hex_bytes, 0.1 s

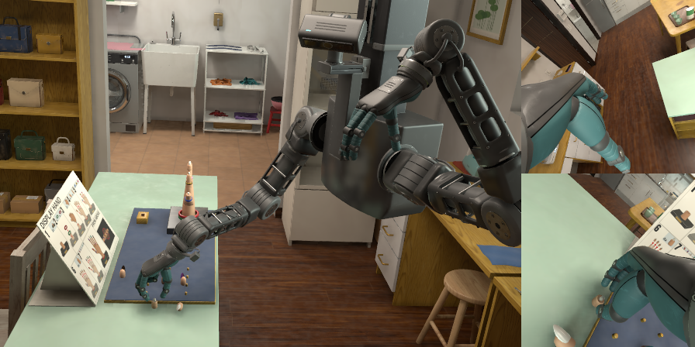R -248 936 1412, -2 100 0, -97 -2 -25, 31, tips 15 24 124, 24 69 125, 6 70 125, -10 40 66. L 226 308 985, 0 100 0, 90 0 45, 96, tips 15 12 123, 21 -106 124, 4 -106 125, -13 -107 122. Base. Camera 980, 2 35 94, 100 -7 0

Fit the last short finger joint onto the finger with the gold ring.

8037FD84D800800800AD7800800800800800800800800800800800800800800800800800800000800800800800800800800800800800800800800800800
